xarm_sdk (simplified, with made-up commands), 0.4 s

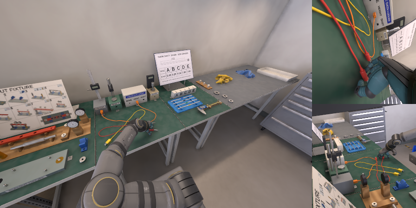R 430 -39 0, -22 -36 -91, 84 -54 0, 13, tips 14 21 90, 14 57 91, 5 37 63. Base. Camera 17 123 595, 71 -33 -63, -42 -91 0
arm.set_servo_cartesian([430.1, -39.2, -0.4, 179.7, 25.0, 57.4])
arm.set_gripper_position(137)
arm.move_thumb(13.9, 21.3, 90.3)
arm.move_index(14.3, 56.8, 91.1)
arm.move_middle(5.3, 36.9, 62.6)
base.move(0.0, 0.0, 0.0)

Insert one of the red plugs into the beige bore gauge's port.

arm.set_servo_cartesian([432.4, -39.2, -1.4, 179.8, 25.0, 58.0])
arm.set_gripper_position(138)
arm.move_thumb(13.7, 20.9, 90.4)
arm.move_index(14.3, 56.8, 91.7)
arm.move_middle(5.3, 36.9, 62.7)
